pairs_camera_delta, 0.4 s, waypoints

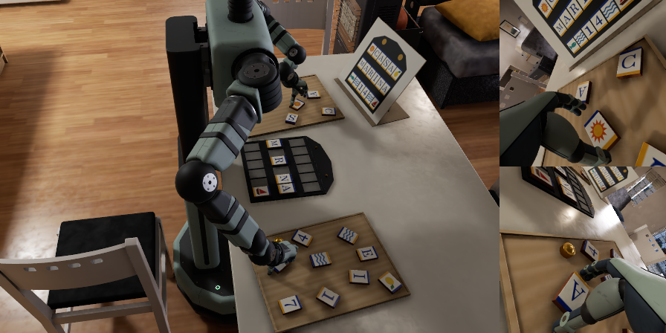R 90 281 1315, -1 69 73, 73 -50 48, 75, tips 13 -5 105, 20 82 105, 5 83 105, -8 34 56. L 193 -270 1801, -2 69 73, -63 56 -54, 67, tips 13 1 104, 20 -79 105, 5 -79 105, -8 -34 55. Base. Camera 1170, 0 -69 -73

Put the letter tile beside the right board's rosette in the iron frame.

R: position x=-1 y=-2 z=-1 grip=-9 thumb thumb_x=+0 thumb_y=+4 thumb_z=-1 index index_x=+0 index_y=-7 index_z=+0 middle middle_x=+0 middle_y=-6 middle_z=+0 ring ring_x=+0 ring_y=+0 ring_z=-1 | L: grip=+1 thumb thumb_x=+0 thumb_y=+0 thumb_z=+0 middle middle_x=+0 middle_y=+0 middle_z=-1 ring ring_x=+0 ring_y=+0 ring_z=+0 | base forward=+0 left=+0 turn_left=+0.0
